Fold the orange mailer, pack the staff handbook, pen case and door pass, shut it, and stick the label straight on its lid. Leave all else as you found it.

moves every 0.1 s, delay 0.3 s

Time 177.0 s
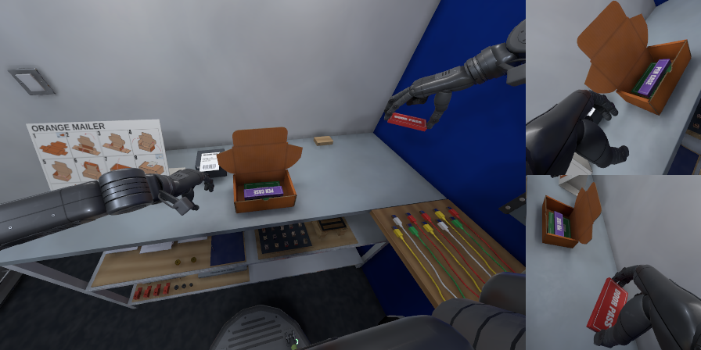C547 R617562352509599513422499563087t515497624i524599625m506599625r490543556l478542551e630547264 L465609335508598515453517414052t515487624i524420625m506420625r490460566l479461560e376561274 E494544

hold
hold
hold
hold
R478503505500494500500
R458508511500489500500
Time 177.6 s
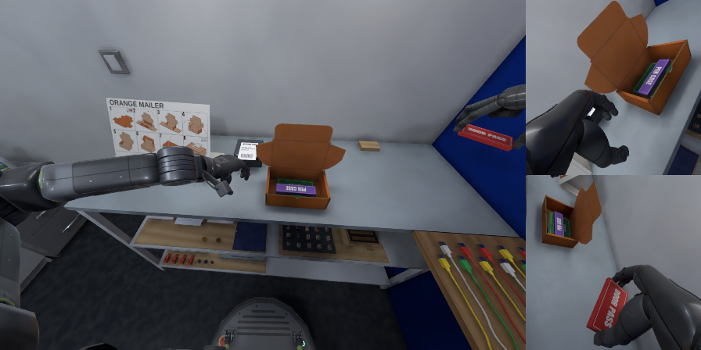C547 R631562336511599512431499572087t515497624i524599625m506599625r490543556l478542551e633546248 L478608338510598514442517420052t515487624i524420625m506420625r490460566l479461560e383561289 E501545

R447514513500486500500
R448518511500486500500t500520501m500491501
R449522509500485500500
R450524508500485500500
R449524507500486501500i498486502m500497500e495499514
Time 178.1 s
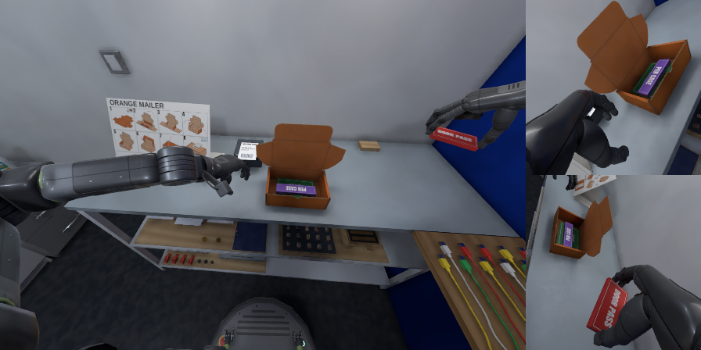C547 R613567341509599513419499559087t515497624i524599625m506599625r490543556l478542551e632547252 L478608338510598514442517420052t515487624i524420625m506420625r490460566l479461560e383561289 E501545

R450524507500486501500
R450525506501486500500
R449526505500486500500
R451525505500486500500
R451526505500486500500e488504526
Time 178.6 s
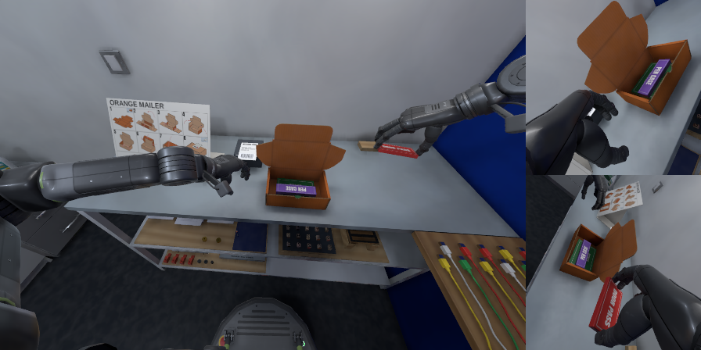C547 R587581346505599515407499536084t514499624i524600625m506595626r490543556l478542551e629547261 L478608339510598514442517420052t515487624i524420625m506420625r490460566l479461560e383561289 E501545

R451527504501486501500e486502527
R451527503501487501500e484504527
R451527503500492500500
R452527503500497500500
R452527502
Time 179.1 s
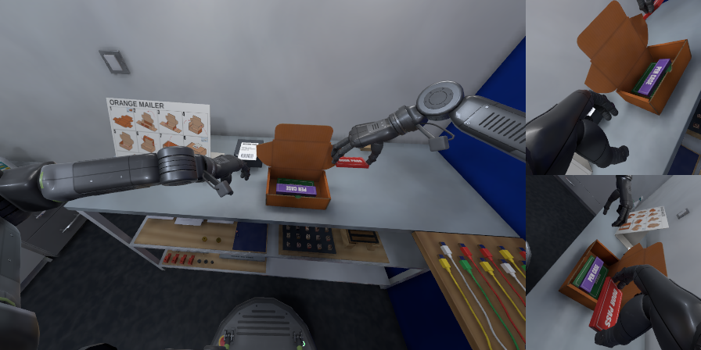C547 R561595349501599516401499512084t514499624i524600625m506595626r490543556l478542551e623549274 L478608338510599514442517420052t515487624i524420625m506420625r490460566l479461560e383561289 E501545

R452527501
R452528500t503518501i498485502m501497500e478505524
R455526500
R471516499
R489506499
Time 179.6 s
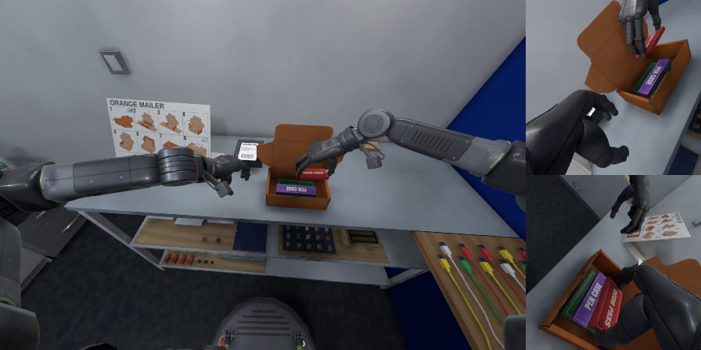C547 R536611350500599515400499509084t514499624i524600625m506595626r490543556l478542551e613554287 L478609338510598514442517420052t515487624i524420625m506420625r490460566l479461560e383561289 E501545

hold
hold
hold
hold
Rt500518501
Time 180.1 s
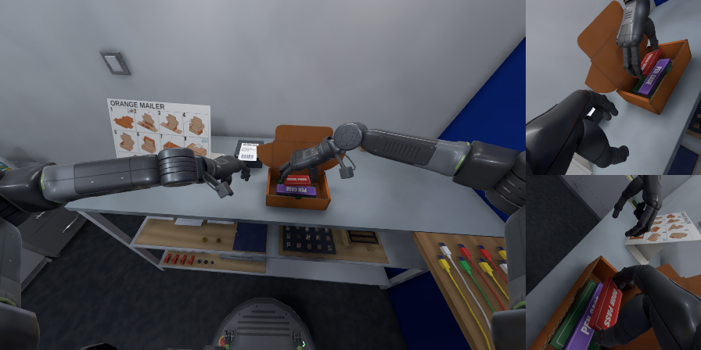C547 R529616350500599515400499509084t515498624i524600625m506595626r490543556l478542551e609555291 L478609338510598514442517420052t515487624i524420625m506420625r490460566l479461560e383561289 E501545

R502499499
hold
hold
hold
R501509499507500500500
R502519498514501501500
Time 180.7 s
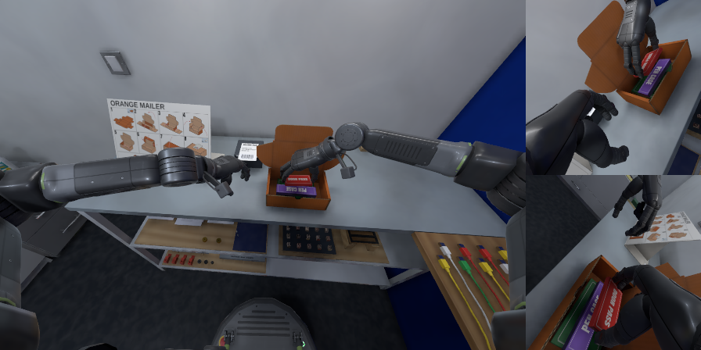C547 R530616350500599515400499509084t514498624i524600625m506595626r490543556l478542551e609555291 L478609339510598514442517420052t515487624i524420625m506420625r490460566l479461560e383561289 E501545

R503526497518502501500
R503525497517502502500e509507491
R501520497512501502500
R500513498507500501500
R499507499
